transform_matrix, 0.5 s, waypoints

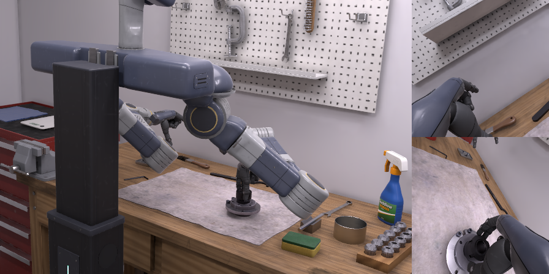R 430 -113 75, 0 0 -100, 72 69 0, 53, tips 15 12 124, 23 81 125, 7 80 125, -9 40 66, -22 39 59. L 601 299 161, 58 -22 -78, -79 10 -61, 69, tips 15 10 123, 15 -104 124, 6 -43 75, -10 -41 67, -21 -39 59. Base. Camera -932 -956 677, 78 57 -26, 60 -80 4
right matrix: -0.692 0.722 -0.005 0.430 0.722 0.692 0.002 -0.113 0.005 -0.002 -1.000 0.075; gripper: 0.053; thumb: 0.015 0.012 0.124; index: 0.023 0.081 0.125; middle: 0.007 0.080 0.125; ring: -0.009 0.040 0.066; little: -0.022 0.039 0.059
left matrix: -0.211 -0.787 0.580 0.601 -0.971 0.099 -0.219 0.299 0.114 -0.609 -0.785 0.161; gripper: 0.069; thumb: 0.015 0.010 0.123; index: 0.015 -0.104 0.124; middle: 0.006 -0.043 0.075; ring: -0.010 -0.041 0.067; little: -0.021 -0.039 0.059
base: 0.000 0.000 0.000

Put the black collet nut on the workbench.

right matrix: 0.312 0.950 0.000 0.432 0.950 -0.312 0.003 -0.113 0.003 -0.001 -1.000 0.075; gripper: 0.044; thumb: 0.015 0.017 0.124; index: 0.023 0.076 0.125; middle: 0.007 0.075 0.125; ring: -0.010 0.040 0.065; little: -0.021 0.039 0.059
left matrix: -0.211 -0.787 0.580 0.601 -0.971 0.099 -0.219 0.300 0.115 -0.609 -0.785 0.161; index: 0.015 -0.104 0.125; middle: 0.006 -0.043 0.074
